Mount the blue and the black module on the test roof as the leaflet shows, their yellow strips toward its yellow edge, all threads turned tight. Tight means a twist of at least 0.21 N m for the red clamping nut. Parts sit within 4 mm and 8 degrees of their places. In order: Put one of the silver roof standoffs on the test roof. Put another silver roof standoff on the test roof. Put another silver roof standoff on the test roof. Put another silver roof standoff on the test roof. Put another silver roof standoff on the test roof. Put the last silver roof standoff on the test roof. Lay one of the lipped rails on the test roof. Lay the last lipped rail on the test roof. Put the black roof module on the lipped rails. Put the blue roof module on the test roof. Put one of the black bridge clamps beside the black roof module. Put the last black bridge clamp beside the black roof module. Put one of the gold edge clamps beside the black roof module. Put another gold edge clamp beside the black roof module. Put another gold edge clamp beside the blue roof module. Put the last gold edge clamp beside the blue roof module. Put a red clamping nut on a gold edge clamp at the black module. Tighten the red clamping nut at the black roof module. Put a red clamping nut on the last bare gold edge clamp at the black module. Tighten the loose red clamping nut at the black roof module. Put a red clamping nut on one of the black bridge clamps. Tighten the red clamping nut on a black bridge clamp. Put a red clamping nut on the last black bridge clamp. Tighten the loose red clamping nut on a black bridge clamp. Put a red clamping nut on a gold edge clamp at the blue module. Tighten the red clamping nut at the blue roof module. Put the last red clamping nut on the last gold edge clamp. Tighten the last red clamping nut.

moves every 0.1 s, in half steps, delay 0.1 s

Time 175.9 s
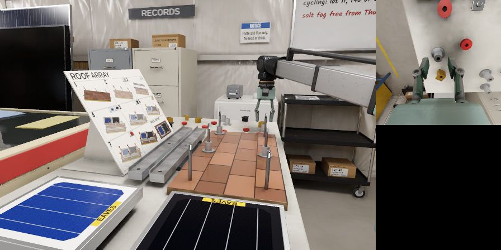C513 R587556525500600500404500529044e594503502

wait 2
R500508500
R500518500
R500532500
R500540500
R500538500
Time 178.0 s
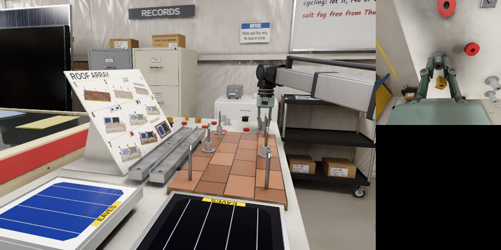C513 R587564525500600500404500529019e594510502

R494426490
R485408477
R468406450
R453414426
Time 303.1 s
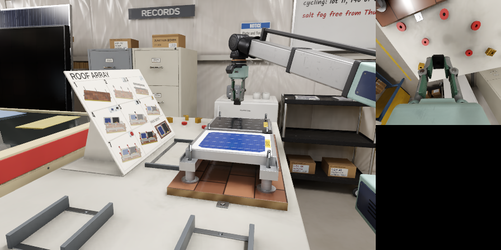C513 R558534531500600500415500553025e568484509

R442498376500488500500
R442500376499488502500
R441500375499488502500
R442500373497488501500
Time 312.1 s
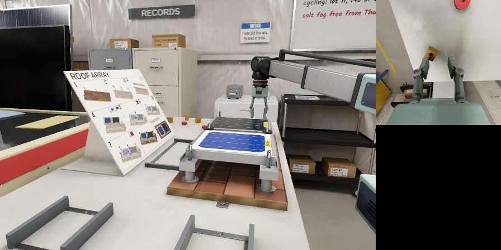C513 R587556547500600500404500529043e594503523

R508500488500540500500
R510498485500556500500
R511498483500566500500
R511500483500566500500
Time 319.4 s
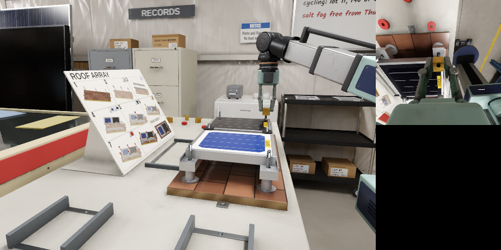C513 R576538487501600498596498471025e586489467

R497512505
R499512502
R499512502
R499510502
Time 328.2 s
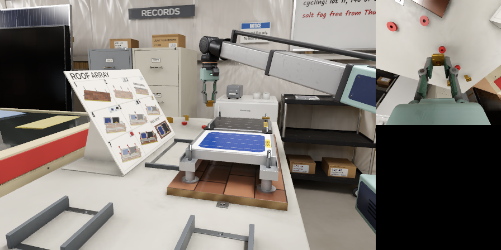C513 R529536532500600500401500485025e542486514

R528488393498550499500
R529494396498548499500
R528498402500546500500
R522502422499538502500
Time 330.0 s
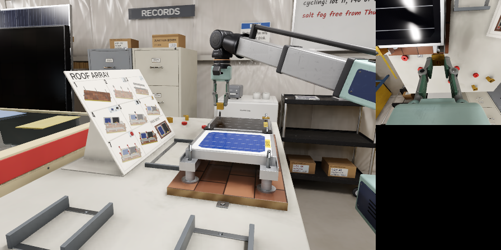C513 R536535501500600500404500530025e550485481

R499510497
R500510500
R500510500
R500510500
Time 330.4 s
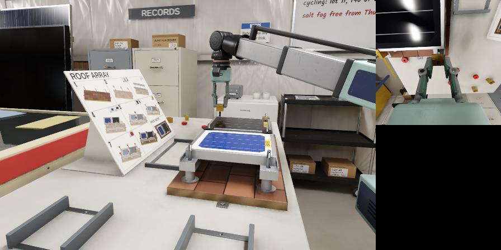C513 R535536500500600500404500530025e550486480

R501510498504500502500
R501510498507500504500
R503512495509500505500
R503514495511500505500
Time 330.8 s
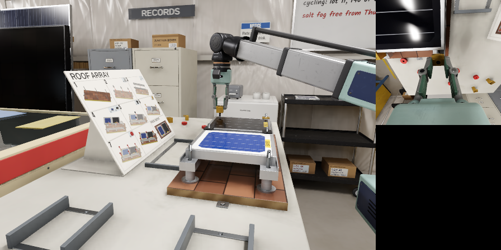C513 R535538499499600502404498530025e550487479

R502514496
R502512496
R501510498
R501510498
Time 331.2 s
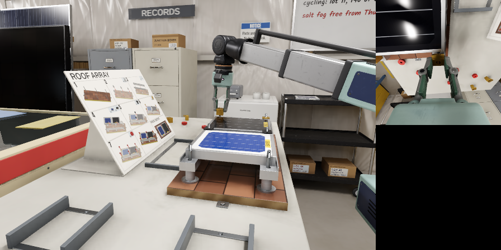C513 R535540499496600507405495529025e552490476

R500510500496500498500
R499508502493500496500
hold
hold
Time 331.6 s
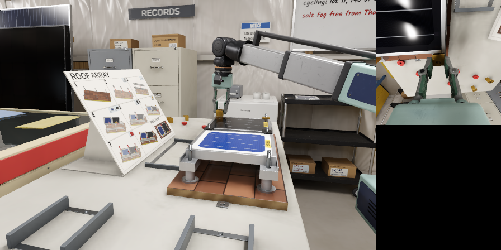C513 R535542499497600505405496530025e552491477

hold
hold
R499504502496500498500
R499508502495500497500
R499514502495500497500
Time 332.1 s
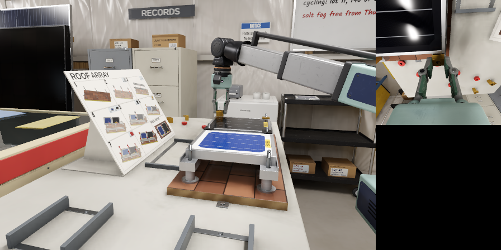C513 R535542499498600503405498530025e551491478

R499518502495500497500
R500520500
R499520502498500499519
R500514500
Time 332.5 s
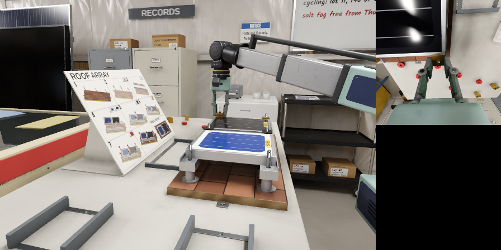C513 R535545499500600500404500530025e550493480

hold
hold
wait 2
R500480500
R498460504
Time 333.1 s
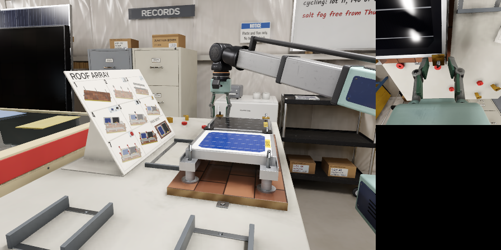C513 R535546499500600500404500530044e550495480

R488446519500504500500
R474446538500508500500
R454464567500516500500
R441484589500520500500
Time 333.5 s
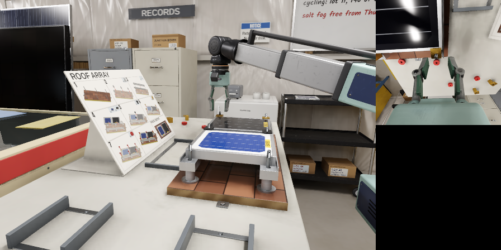C513 R533539502500600500405500531044e548488482

R431502604500524500500
R425508610500524500500
R424508612500526500500
R424508614500526500500
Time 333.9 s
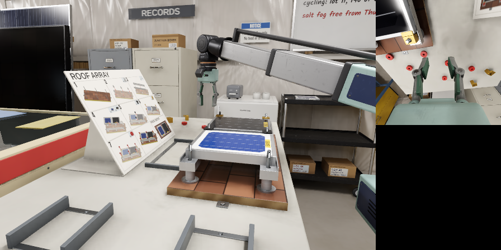C513 R523538517500600500410500543044e538486498

R424508612500526500500
R430508606500524500500
R444506583500518500500
R460504560502514501500
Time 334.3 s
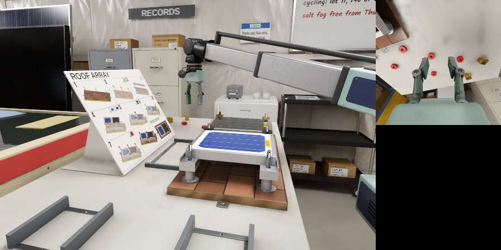C513 R510539536500600500417500556044e525487517

R478502534
hold
R497502505
R499502502500500500500
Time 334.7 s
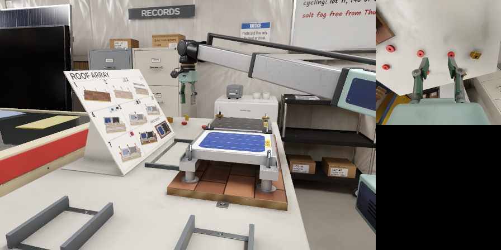C513 R505539544500600500421500561044e520487524

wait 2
R502500501
R505500503 B500500501
R509500505500502500500 B500500503
R513500509 B500500505
R519498512 B501500506
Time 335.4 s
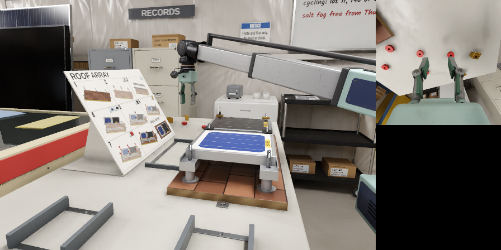C513 R505540544500600500420500561044e520488524

R524500515500504500500 B501500507
R529500517 B501500508
R533500519500506500500 B501500510
R537500524500506500500 B501500511
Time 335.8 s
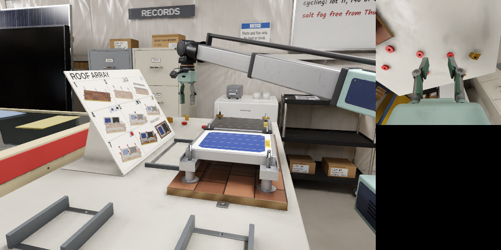C513 R505540543500600500420500560044e519488524

R543500526500506500500 B501500512
R548500529500506500500 B502500514
R553500532500508500500 B502500515
R556500536500508500500 B502499516
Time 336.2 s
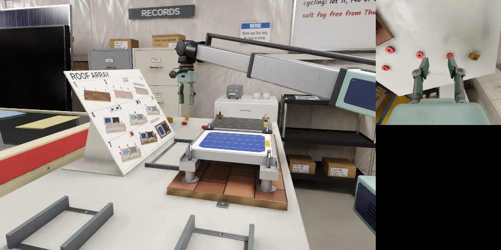C513 R504540543500600500420500560044e519488524

R560500536500508500500 B502499517
R566498538500510500500 B502500518
R567502541500510500500 B502500519
R572500544500510500500 B502500520
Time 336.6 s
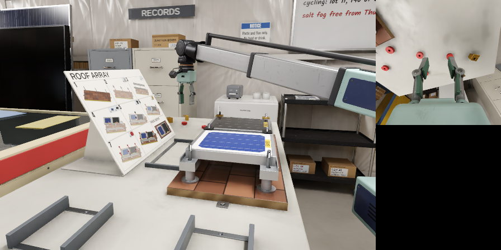C513 R503540543500600500420500560044e518488523

R574500545500510500500 B502500521
R575500547500510500500 B503499522
R579498547500512500500 B503499522
R582500551500512500500 B503499523
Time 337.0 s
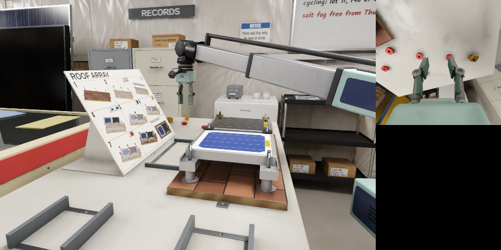C513 R503540542500600500420500560044e518488523

R582502551501512498500 B502499523
R586500551501512498500 B503500524
R585500553500512500500 B503500524
R585500553500514500500 B503499525
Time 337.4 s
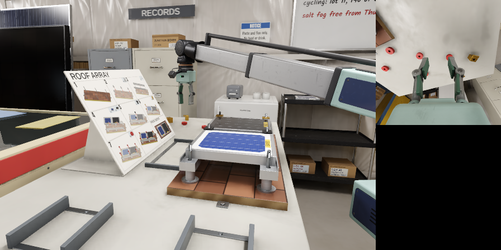C513 R503540542500600500420500560044e517488523

R590498553500514500500 B502499525
R587500554500514500500 B502499525
R587500554500512500500 B503499525
R587500554500512500500 B503499525
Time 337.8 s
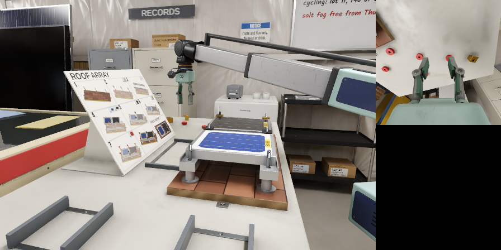C513 R502540542500600500420500560044e517488523

R586500556500512500500 B503498524
R587500554500512500500 B503498524
R586500556500512500500 B503499524
R581502553501512498500 B502499524
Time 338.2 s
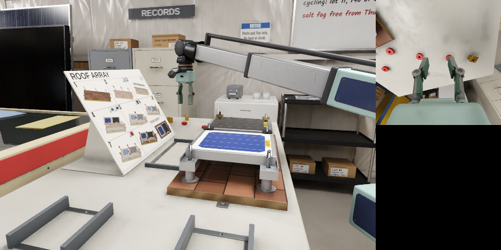C513 R503539542500600500420500560044e518488523

R582500551501512498500 B502499523
R580498550500512500500 B502499522
R575500550500512500500 B502498522
R575498547500512500500 B502499522
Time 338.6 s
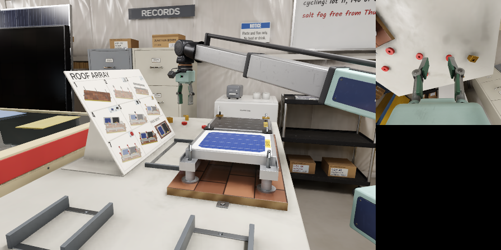C513 R502540542500600500420500559044e517488523

R571500546500512500500 B503499521
R567502544500510500500 B502499519
R568500542500510500500 B502499518
R562500541500508500500 B501499517
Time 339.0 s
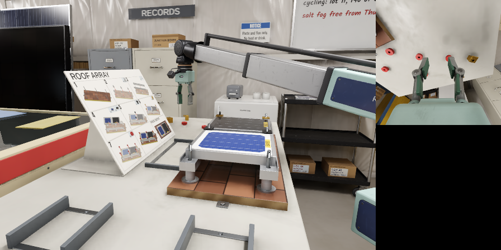C513 R502540542500600500420500560044e517488523

R557500538500508500500 B501498517
R556498536500508500500 B502499516
R551500533501508498500 B502499514
R544502532501508498500 B501499513
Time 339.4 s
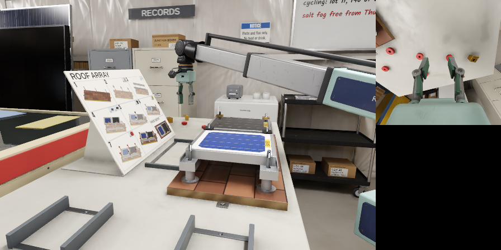C513 R503539542500600500420500560044e518488523

R544498527 B501499512
R535500525500506500500 B501499510
R532500521 B501500509
R528500519500504500500 B500500508
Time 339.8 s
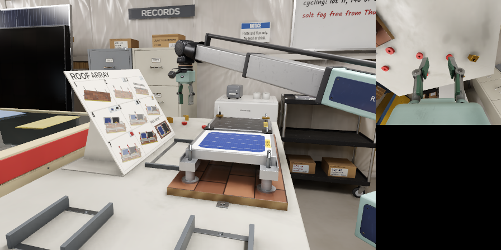C513 R503540542500600500420500560044e518488523

R521500515500504500500 B500499506
R520498513 B501500504
R512502508 B501500503
R506502505
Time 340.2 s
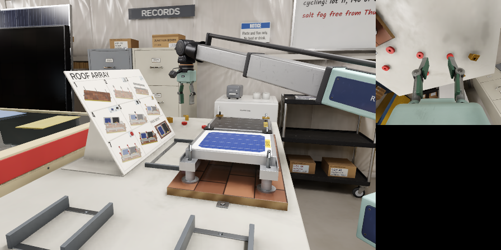C513 R504539543500600500420500560044e518488524

hold
R501500503
R500500500
hold
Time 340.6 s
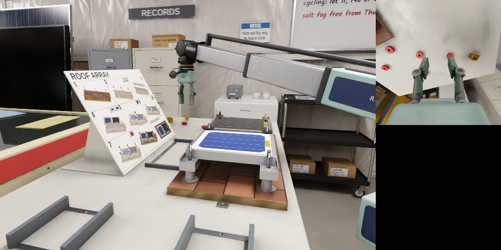C513 R504540543500600500420500560044e519488524

hold
R492508512500502500516
R484516528500506500500
R468532553500512500500
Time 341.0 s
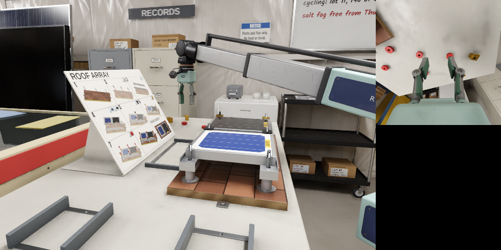C513 R504540544500600500420500560045e519488524

R455544574500518500500
R446552587500520500500
R443554592500522500500
R444554591500520500500
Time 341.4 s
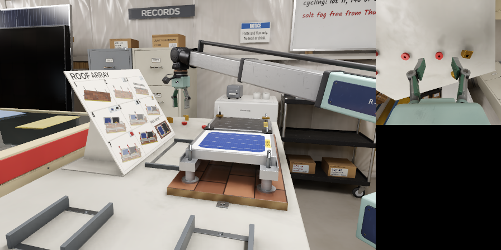C513 R496547556500600500426500568060e512493534

R448552583502520501500
R459540567502514501500
R473526544502510501500
R484514526500506500500
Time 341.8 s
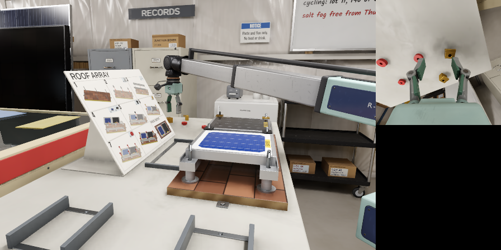C513 R488555569500600500434500575060e503501548

R494508512
hold
hold
R499500502
